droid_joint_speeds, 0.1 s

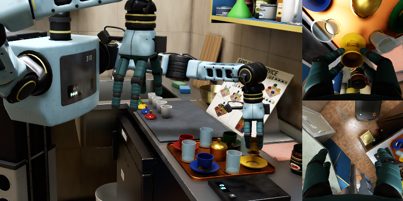R joints 149 52 -123 99 125 -102 -50, 424 -267 334, 0 0 -100, 0 100 0, 112, tips 19 -66 131, 19 66 131, -19 66 131, -19 -66 131. L joints 77 31 -70 65 -110 91 124, 621 225 92, 13 1 -99, -7 100 0, 34, tips 19 24 130, 19 -26 131, -19 -26 131, -19 25 131. Torso joints 734. Base. Camera 709 -939 526, -35 90 -27, 93 37 3

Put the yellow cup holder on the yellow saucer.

[0.00, 0.01, 0.00, 0.00, 0.00, 0.00, -0.01, 0.00, 0.000, 0.000, 0.000, 0.000, 0.000, 0.000, 0.000, 0.000, 0.000, 0.000, 0.000, 0.000, -0.02, -0.02, -0.01, -0.02, -0.02, -0.04, 0.01, 0.83, 0.000, 0.000, 0.000, 0.000, 0.000, 0.000, 0.000, 0.000, 0.000, 0.000, 0.000, 0.000, 0.000, 0.000, 0.000, 0.00]
